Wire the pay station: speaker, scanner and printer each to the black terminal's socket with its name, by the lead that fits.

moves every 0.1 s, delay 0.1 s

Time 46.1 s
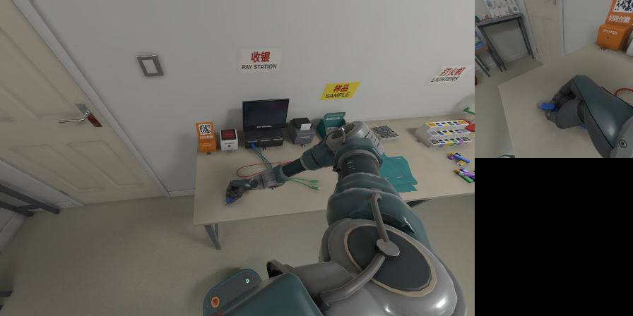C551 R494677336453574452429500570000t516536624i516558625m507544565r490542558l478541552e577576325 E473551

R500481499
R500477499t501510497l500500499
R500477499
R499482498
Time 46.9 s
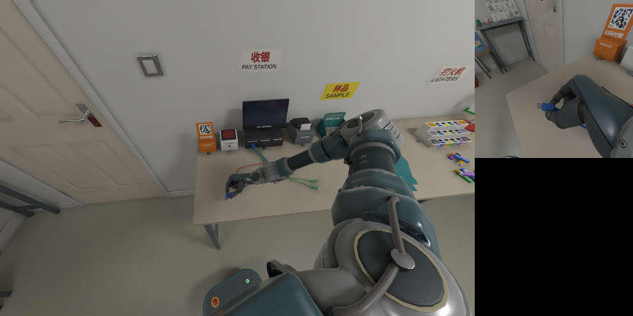C551 R494665336453574453429500570001t516536624i516558625m507545563r490543556l478542551e582567325 E473551

R499499499 B500498500
B500492500
B501482500
B502473499
B502465499
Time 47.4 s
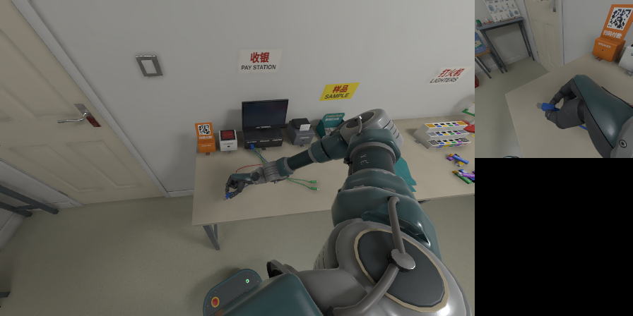C551 R494665336453574453429500570001t516536624i516558625m507545563r490543556l478542551e583567325 E473551

B502460499
B502456500
B502455499
B502456499
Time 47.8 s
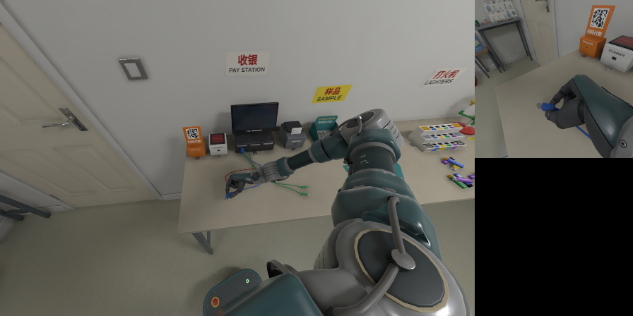C551 R494665336453574453429500570001t516536624i516558625m507545563r490543556l478542551e582567325 E473551

B502459499
B502464500
B501471500
B501479500
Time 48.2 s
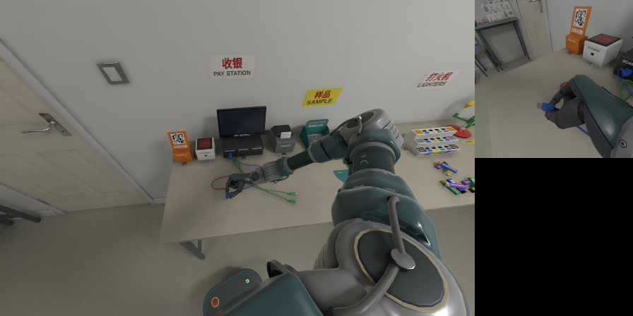C551 R493665336453574453429500570001t516536624i516558625m507545563r490543556l478542551e581567324 E473551

B500488500
hold
Rt502510497m500500499
hold
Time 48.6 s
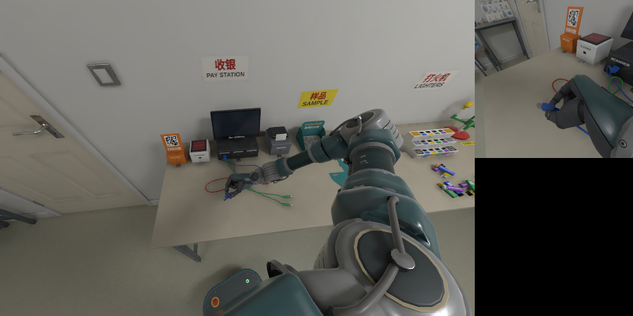C551 R493665335453574452429500570001t516536624i516558625m507545563r490543556l478542551e581567324 E473551

hold
hold
hold
hold
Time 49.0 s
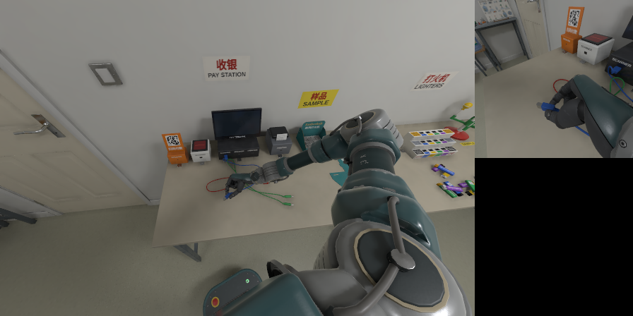C551 R494665336453574452429500570001t517536625i516558625m507545563r490543556l478542551e582567325 E473551

hold
R498499499498502501500
R497498500496504502500
R495496501493508503500
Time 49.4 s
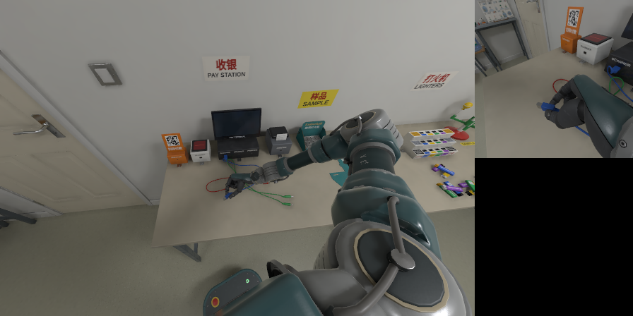C551 R493665336452573452430500571001t517536625i516558625m507545562r490543556l478542551e582567325 E473551

R493495501489512504500
R492494501486515506500
R490493502484517507500
R489494503483518508500
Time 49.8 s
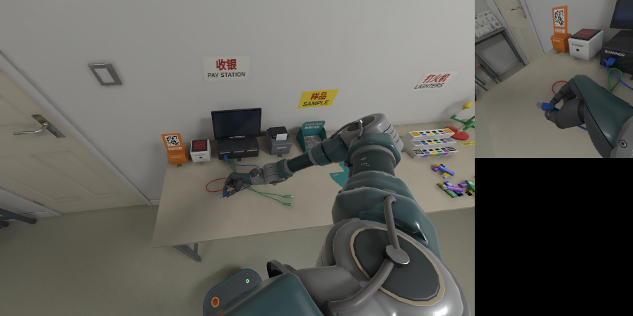C551 R490662337440563451442508581001t517536625i516558625m507545562r490543556l478542551e583570323 E473551

R489494503483519508500
R489495503483519507500
R489495503483518507500
R488496503483518508500
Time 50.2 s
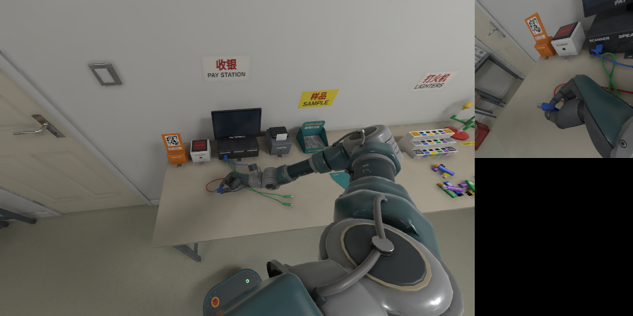C551 R485659339421543456464524590001t517536625i516558625m507545562r490543556l478542551e586576320 E473551

R488497503483519508500
R488498504483519507500e498513496
R488498505483518507500
R487499506483518507500
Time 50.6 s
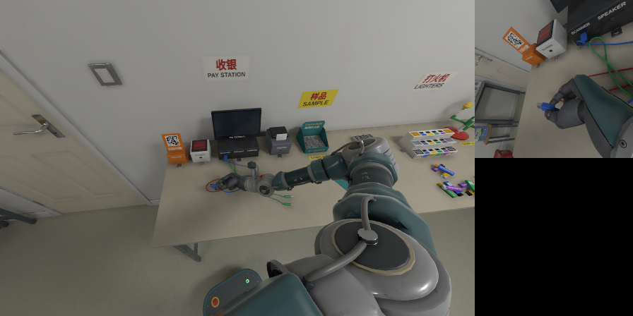C551 R480658341407523471484544588001t517536624i516558625m507545562r490543556l478542551e586582317 E473551

R487500505482519508500
R487501505482519508500
R486502506483519507500
R486503508483518507500t499510497
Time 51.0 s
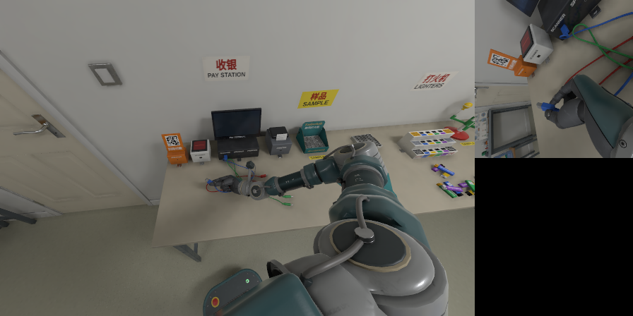C551 R474657345400507494500565576001t517536624i516558625m507545562r490543556l478542551e582586318 E473551

R486503508483518507500
R486504509482519507500
R485505509482519507500
R485506510483518508500
